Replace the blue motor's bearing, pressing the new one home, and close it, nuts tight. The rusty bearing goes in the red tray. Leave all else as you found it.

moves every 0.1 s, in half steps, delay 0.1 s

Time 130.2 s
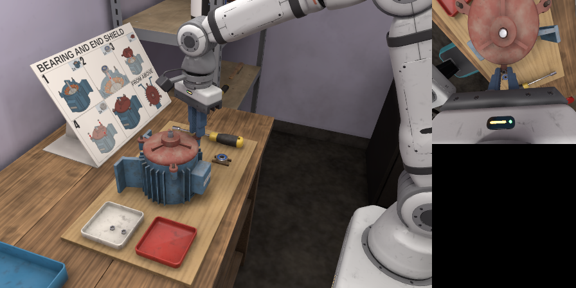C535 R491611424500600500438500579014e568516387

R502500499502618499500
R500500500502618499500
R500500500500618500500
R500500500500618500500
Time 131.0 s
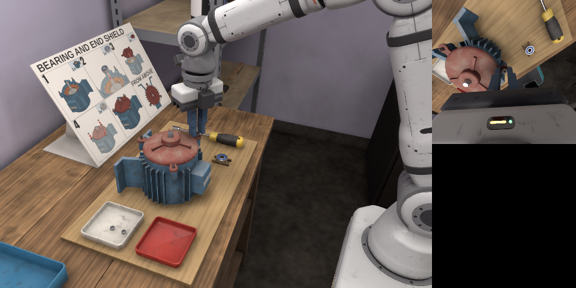C535 R491611423500600500587500550014e568516387

R500498500500618500500
R501498502500618500500
R500500500502618499500
R499500498502618499500
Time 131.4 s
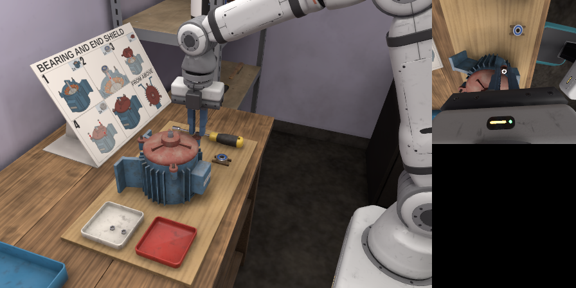C535 R491611424500600500595500468014e568516387

R500500500502620499500
R502500501500614500500
R500500500500584500500
R500500500500550500486
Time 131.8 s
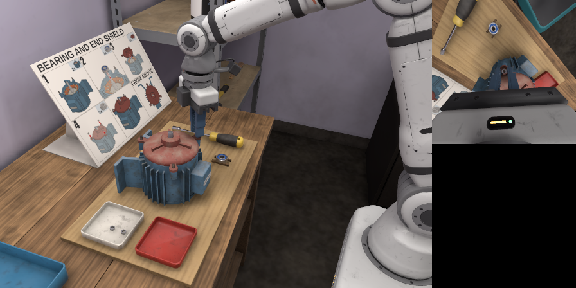C535 R491611424500600500539500408014e567516387

R499498498502524499500
hold
R500498500500502500500
hold
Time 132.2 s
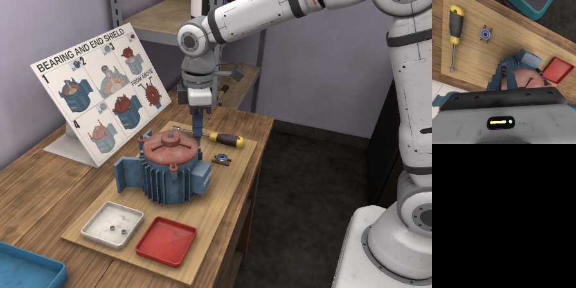C535 R491611424500600500516500401010e567516387

hold
hold
hold
R500498500500470500500
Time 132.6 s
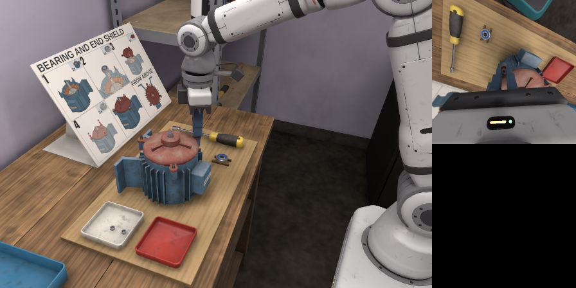C535 R491611424500600500515500401010e567516387

R500498500500438500500
R500500500498408501500
R500498500498390501500
R500498500498380501500
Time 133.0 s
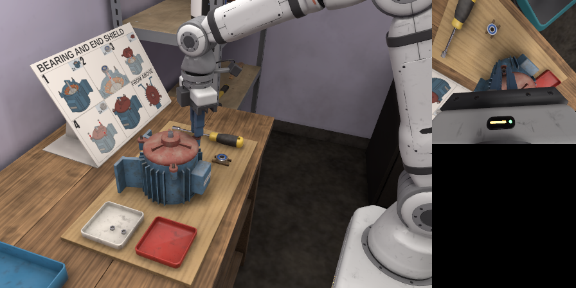C535 R491611424500600500552500415009e567516387

R500500500498378501500
R500500500498378501500
R500500500498378501500
R500500500498376501500
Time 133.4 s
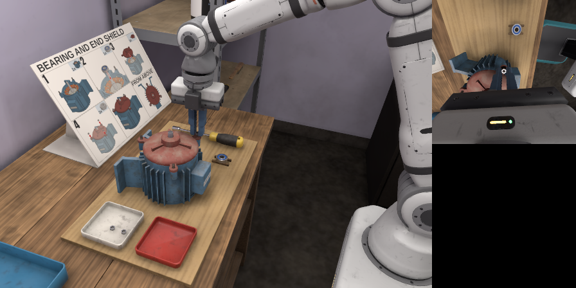C535 R491611423500600500599500485009e567516387

R500500500498376501500
R498500501498378501500
R498500501498378501500
R498500501499376502500
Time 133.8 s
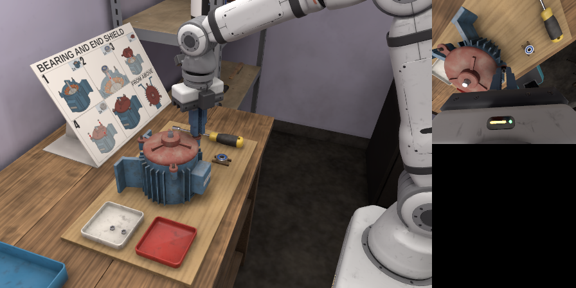C535 R491611424501600500574500567009e567516387

R498500501499376502500
R498500501499378502500
R498500499500378500500
R498500499500378500500
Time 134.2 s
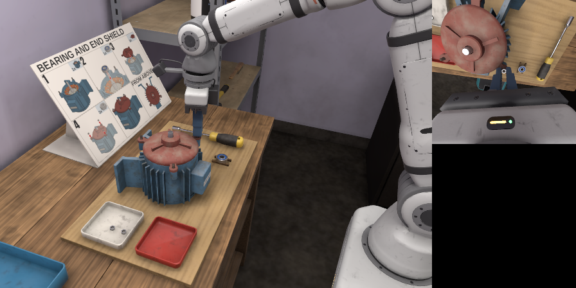C535 R491611424500600500495500600009e568516387

R498500499498378501500
R498500499498376501500
R498500499498376501500
R499500498498378501500
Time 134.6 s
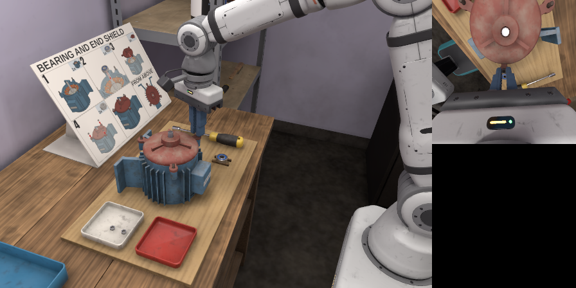C535 R491611424501600500420500559009e567516387

R499500498496378501500
R499500498496376501500
R499500498498382501500
R499500498501412502500
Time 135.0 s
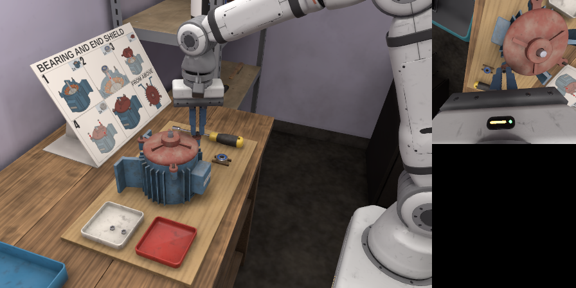C535 R491611424500600500403500475009e567516387

R499500498500446500500
R500498500498474501500
hold
R502496499
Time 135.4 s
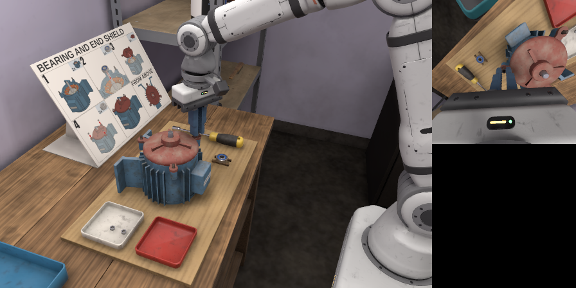C535 R491611424500600500424500435009e567516387

R500496500
R500496500
hold
hold
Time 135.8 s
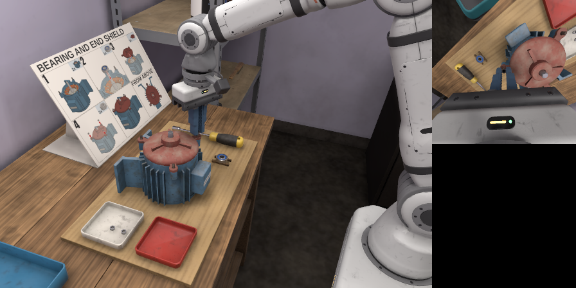C535 R491610424500600500424500435009e568516387

hold
R499486498500502500500
R495470495500508500500
R479452479502534499500
R460448462502566499500
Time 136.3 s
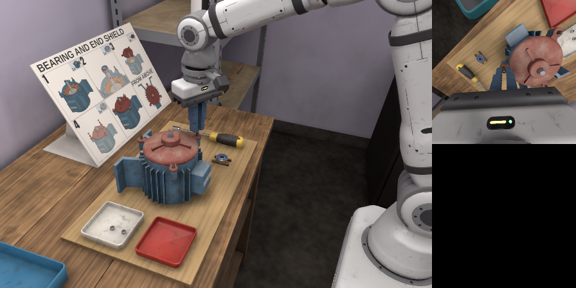C535 R490607423500600500423500436009e569516387

R435458440502590499500
R420478423500600500500
R411500415500606500500
R411514415500608500500
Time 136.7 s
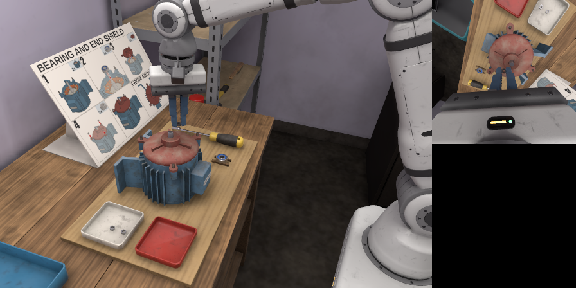C535 R478599412500600501401500489009e563517383

R412528419500608500500
R415540420500610500500
R420552423501610502500
R425564428501608502500
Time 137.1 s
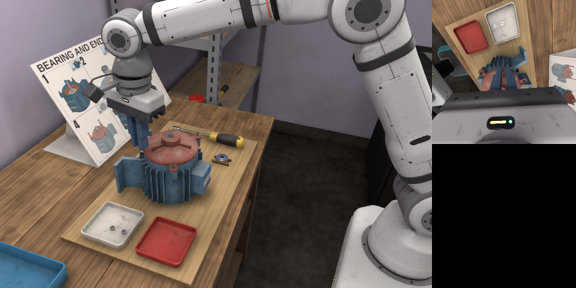C535 R460604395501600500422501562009e548525379

R434578436501608502500
R441590446500608500500
R457594460501602502500
R474590474501590502500
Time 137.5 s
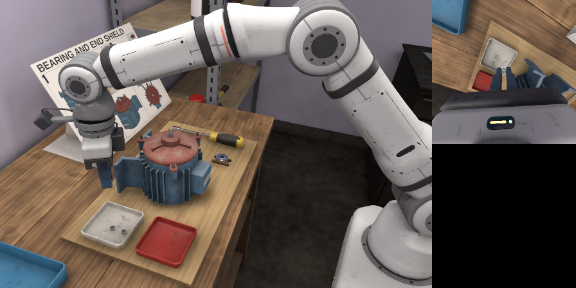C535 R445619381501600500488500599009e534537374

R488568489501560502500
R495544497500530500500
R500520500
hold
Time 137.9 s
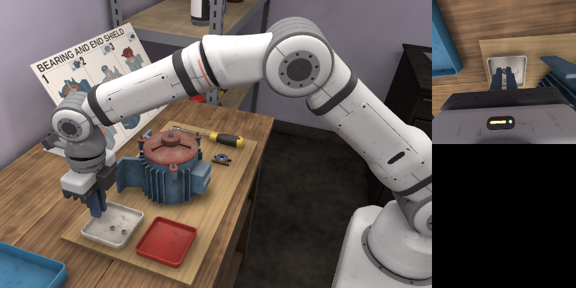C535 R442634378500600500533500594009e528543373

hold
hold
R500500500
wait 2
R500508500
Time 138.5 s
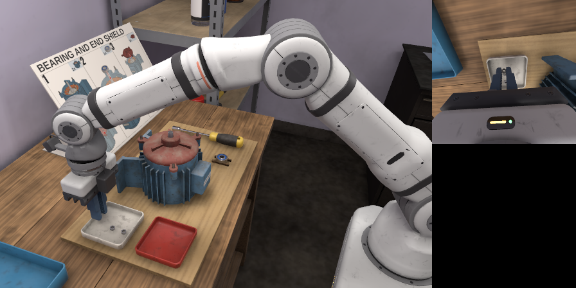C535 R442635377500600500534500594009e528544373

R500518500
R500530500
R500536500
R500532500
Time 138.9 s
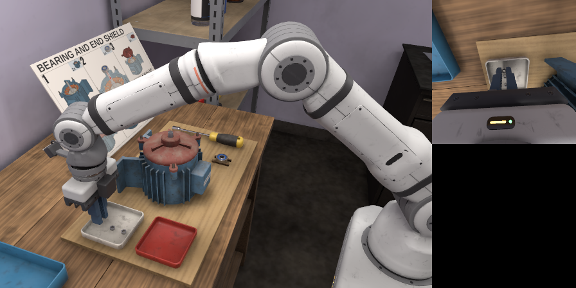C535 R441639377500600500534500594009e527545373

R498520501
hold
hold
R500500500500500500510
hold
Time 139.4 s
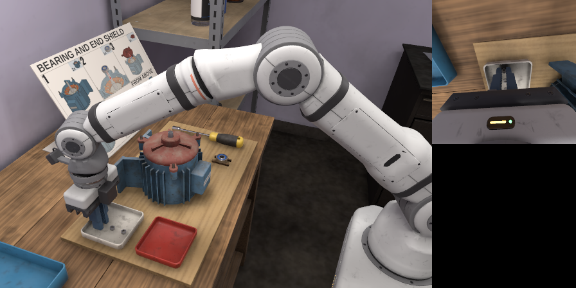C535 R441643378500600500534500594009e525547373

R500498500
hold
hold
hold
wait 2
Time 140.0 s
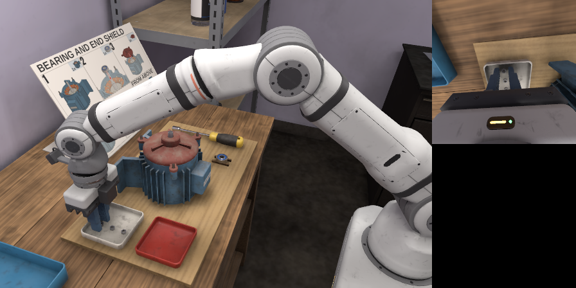C535 R441643378500600500534500594019e525547373

R502484499
R502466501500500500537
R506432507
R512408513
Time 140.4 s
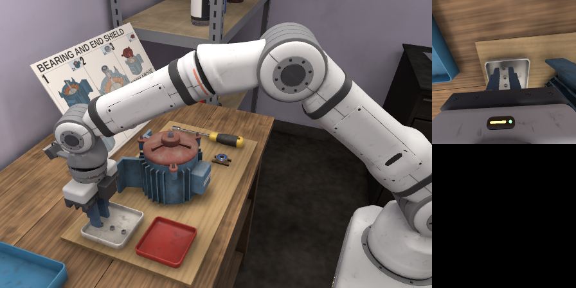C535 R442638378500600500534500594020e527545373

R526390526
R538386537
R549388548
R557396554
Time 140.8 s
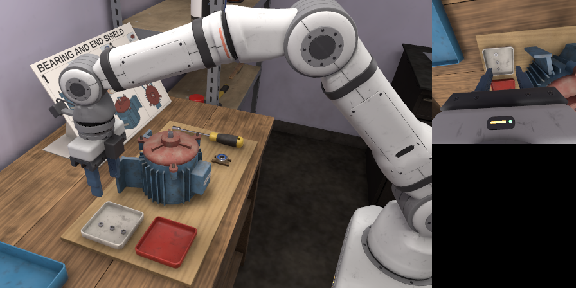C535 R448615384500600500534500594055e535536375

R566408564
R572420571
R578436577
R581454579
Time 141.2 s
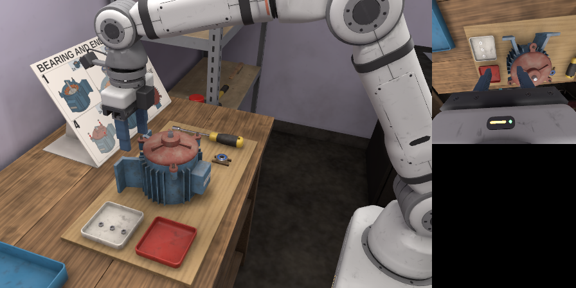C535 R462597397500600500534500594056e550524379

R572490569
R555522553
R532538530
R514536513
